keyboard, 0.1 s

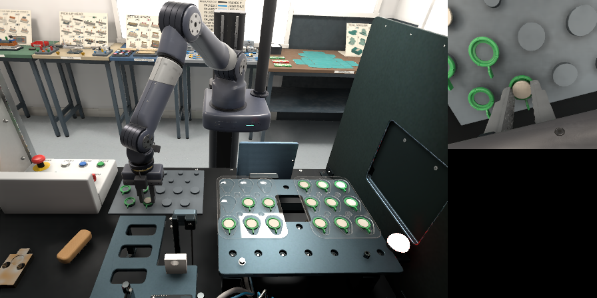R -216 612 619, 0 100 0, 100 0 3, 24. Base. Camera 646, 2 56 83, 100 -4 0

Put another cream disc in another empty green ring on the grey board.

> z6
